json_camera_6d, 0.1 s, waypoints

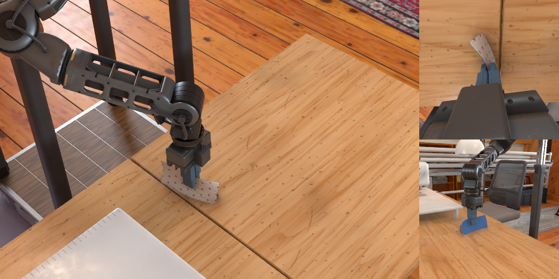R -40 88 1544, 4 71 70, -59 58 -56, 6. Camera 1193, -4 -71 -71
{"arm": {"position": [-0.040, 0.088, 1.544], "rotation": [0.805, 0.396, -0.441, -0.592, 0.582, -0.558], "gripper": 0.006}}

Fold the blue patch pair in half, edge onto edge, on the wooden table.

{"arm": {"position": [-0.041, 0.079, 1.534], "rotation": [0.801, 0.402, -0.444, -0.598, 0.582, -0.551], "gripper": 0.000}}
